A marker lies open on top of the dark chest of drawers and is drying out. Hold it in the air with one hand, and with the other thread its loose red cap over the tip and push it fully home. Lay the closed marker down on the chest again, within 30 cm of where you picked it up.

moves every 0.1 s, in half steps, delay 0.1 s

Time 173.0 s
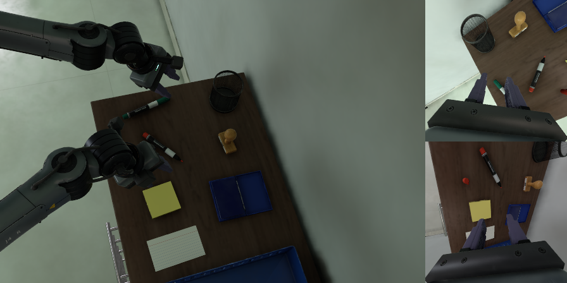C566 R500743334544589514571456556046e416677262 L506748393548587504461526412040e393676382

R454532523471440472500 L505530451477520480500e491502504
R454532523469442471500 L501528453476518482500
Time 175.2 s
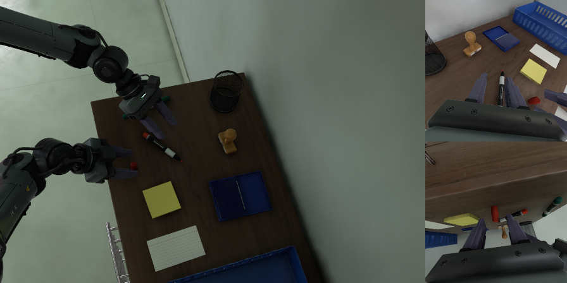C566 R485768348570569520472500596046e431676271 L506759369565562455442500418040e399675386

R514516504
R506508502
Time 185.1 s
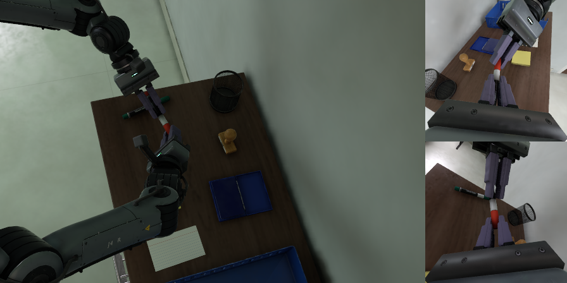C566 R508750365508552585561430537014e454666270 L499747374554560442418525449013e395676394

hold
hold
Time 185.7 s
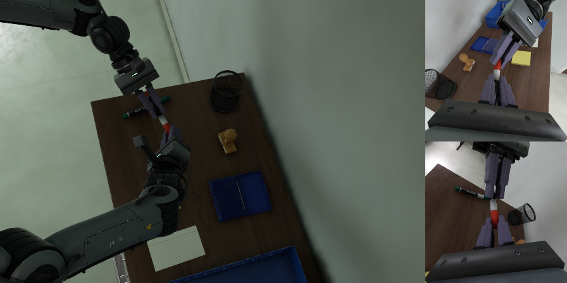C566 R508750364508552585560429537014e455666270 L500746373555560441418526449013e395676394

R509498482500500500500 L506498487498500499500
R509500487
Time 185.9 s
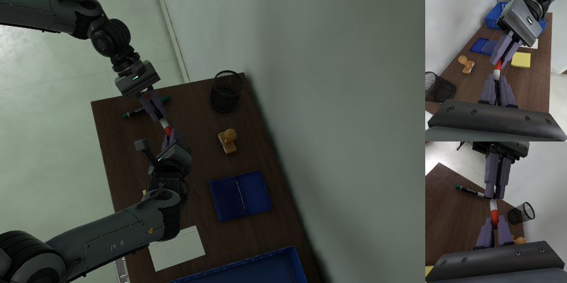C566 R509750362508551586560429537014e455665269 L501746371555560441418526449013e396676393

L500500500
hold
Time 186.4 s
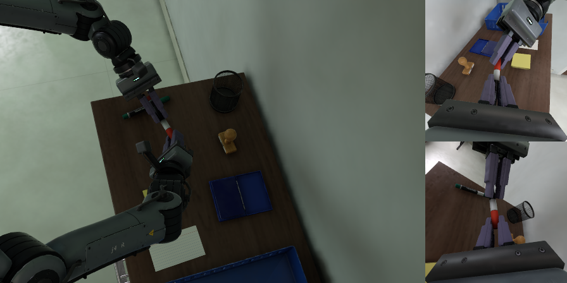C566 R510749361508552585560429537014e456665269 L501746370555559441418526449013e396676393

R498500503
hold
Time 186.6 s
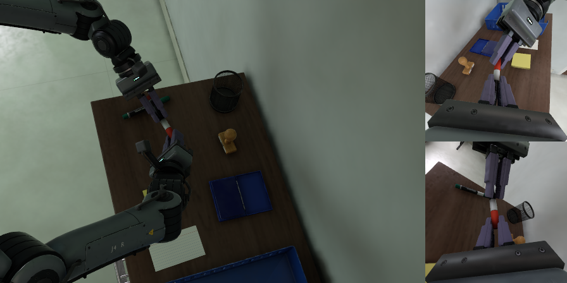C566 R509749362508552585560429537014e455665269 L501746371555559441418526449013e396676393

hold
hold
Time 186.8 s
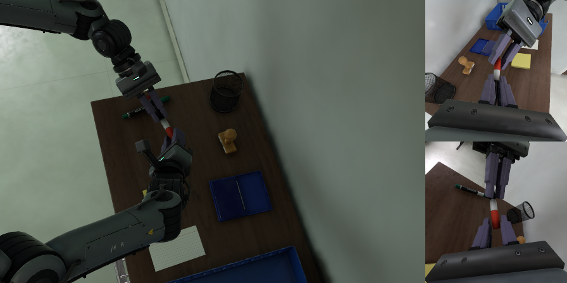C566 R509749362508552585560429537031e455665269 L501746371555559441418526449013e396676393

hold
hold
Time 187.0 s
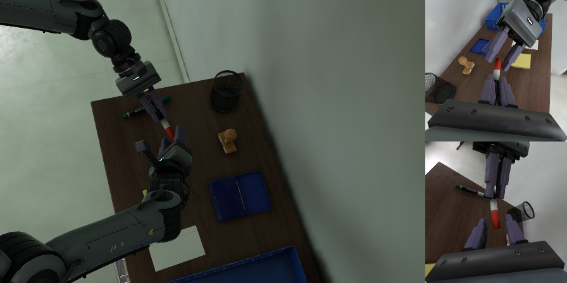C566 R509749362508552585560429537042e455665269 L501746371555559441418526449013e396676393

R501494487
R502486471 L500502500
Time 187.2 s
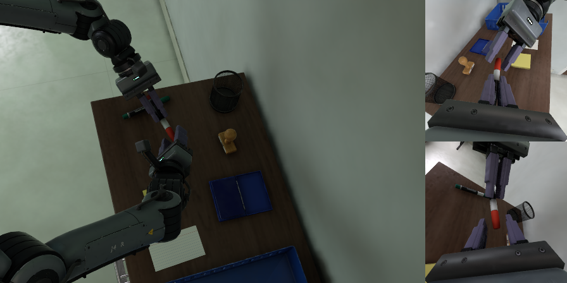C566 R509749361508551585560429537042e455665268 L501746371555559441418526449013e396676393

R505480444 L502510494498494503500
R508474424 L504522490496488507500
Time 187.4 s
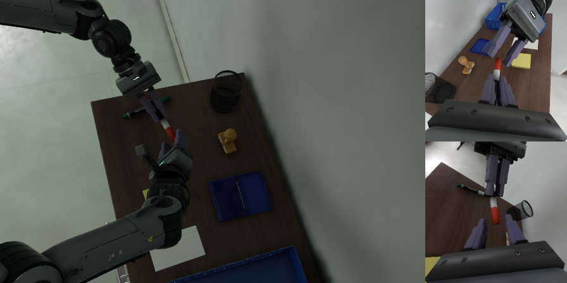C566 R510747355508552585560429537042e454665262 L501747371555560442418525448013e396676393

R513476409 L506536483492480509500
R517480406 L508546479490474512500
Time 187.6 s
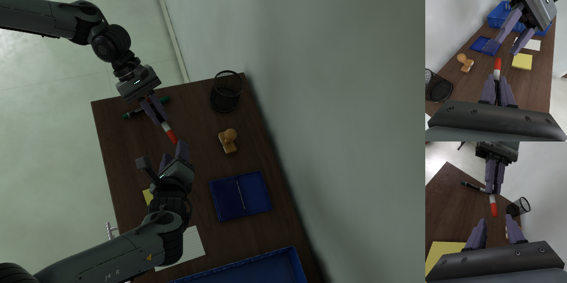C566 R511745348508552585560429537042e453665258 L502749369557560443420522444013e396676392

R517486418 L510552478489472514500
R516492434 L508554479489470514500
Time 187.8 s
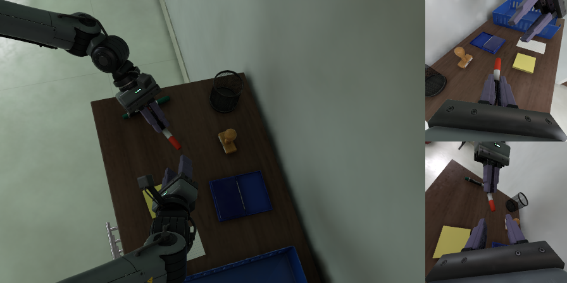C566 R513742336508552585560429537042e453662248 L503756366560560447427513433013e399675388

R511496460 L509554482487470513500
R506498480 L509554482488474511500e536490504
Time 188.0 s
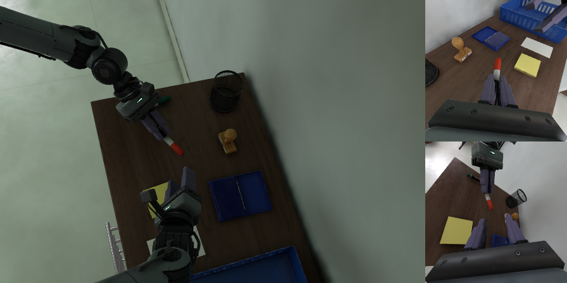C566 R514742331508552585560429537042e453661247 L504761365562561450433508426013e400674386

L507548485493482507500e544486521
R500500500 L503542495497490505500e554480527
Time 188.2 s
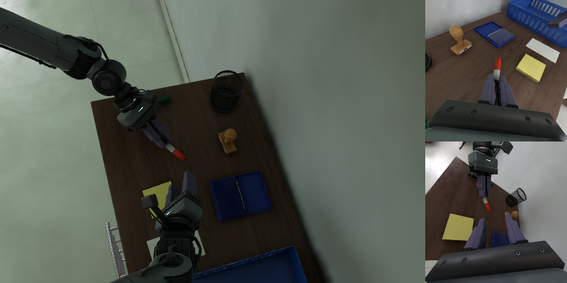C566 R515742330508552585560429537042e453661246 L505767362564561453440502420013e404673387

L501530498498494503500e554478527
L500518500e544480524
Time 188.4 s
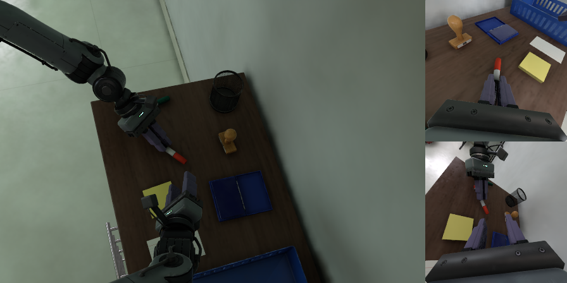C566 R514742330508551585560429537042e453661246 L505771362565561455442500418013e410671390

Le526486514
L500502500e513494506
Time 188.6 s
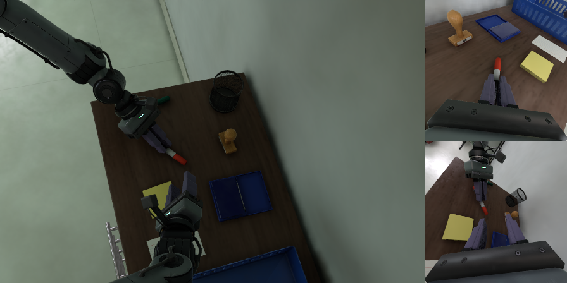C566 R514742330508551585560429537042e453660246 L505772362565561455443500418013e416668393

Le503498502
hold
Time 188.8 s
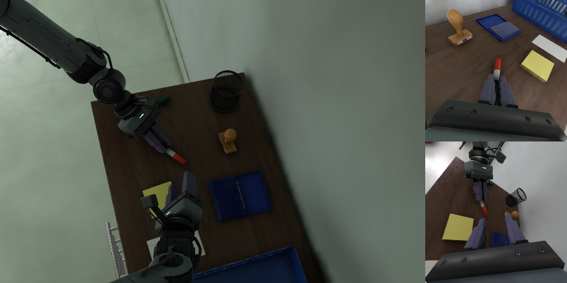C566 R514742330508551585560429537042e453661246 L505772362565561455443500418013e416668393

hold
hold
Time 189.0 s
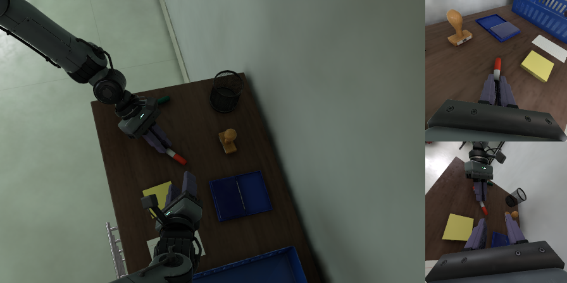C566 R514742330508551585560429537042e453660246 L505772362565562455443500418013e416668393

L500500500500500500527
hold
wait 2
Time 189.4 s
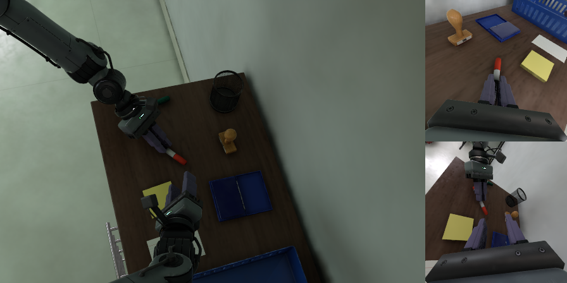C566 R514742330508551585560429537042e453660246 L505772362565562455443500418018e416668393

hold
hold
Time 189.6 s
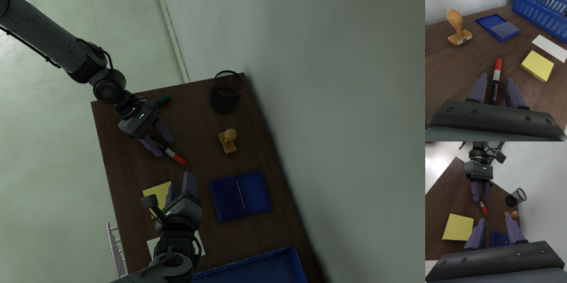C566 R514742330508551585560429537042e453660246 L505772362565562455443500418040e416668393

L498498499
L496490502
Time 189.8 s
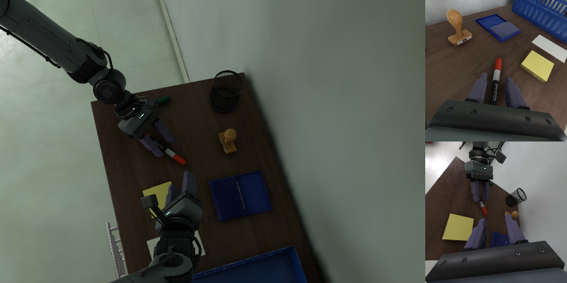C566 R514742330508551585560429537042e453660246 L505772362565562455443500418040e416668393

L490478505
L482462513
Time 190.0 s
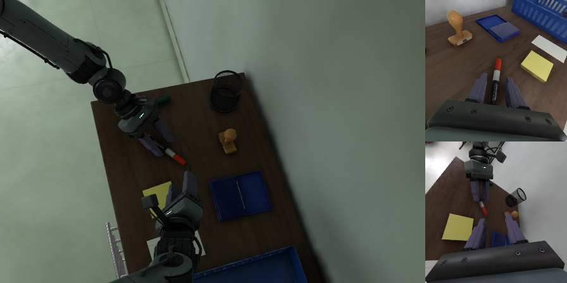C566 R514742330508551585560429537042e453660246 L505771362565562455443500418040e412670391

L476448518
L469436523
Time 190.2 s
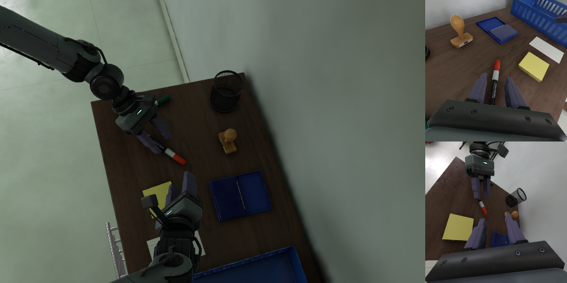C566 R514742330508551585560429537042e453660246 L502766364564562455443500418040e398675385

L469434523e420514480
L473442521
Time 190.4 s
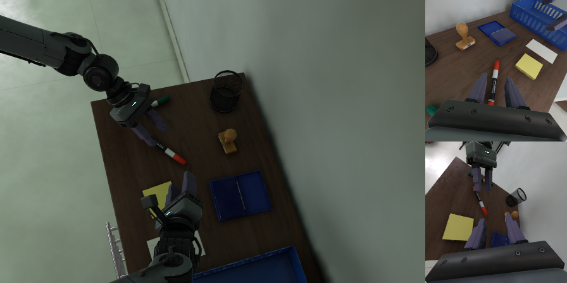C566 R514742330508551585560429537042e453661246 L498759366564562455443500418040e388676382

L481458514
L491476506
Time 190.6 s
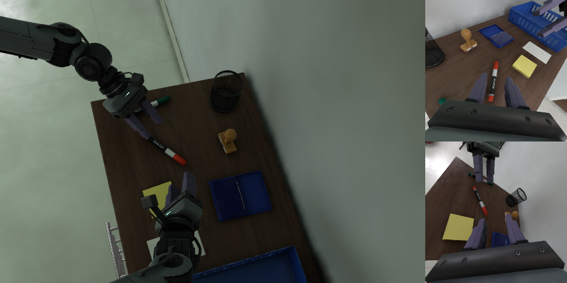C566 R514742330508551585560429537042e453661246 L496754368564562455443500418040e385677382

L499490502
hold
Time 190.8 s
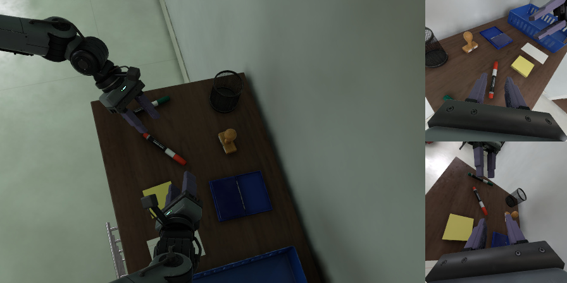C566 R514742330508551585560429537042e453661246 L495751369565562455443500418040e383677381

hold
hold
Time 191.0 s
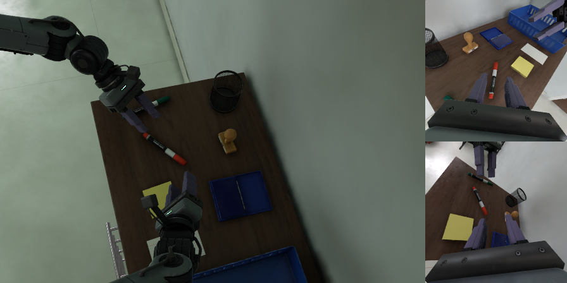C566 R514742330508551585560429537042e453661246 L495751369565562455443500418040e383677381

hold
hold
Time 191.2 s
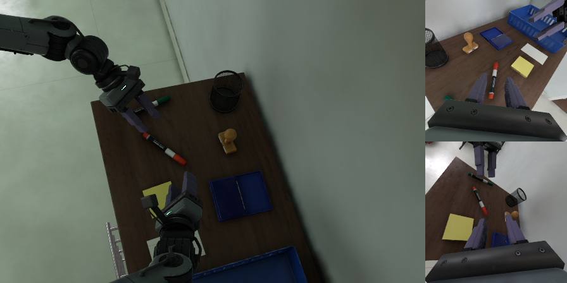C566 R514742330508551585560429537042e453661246 L495751369565562455443500418040e383677381

hold
hold
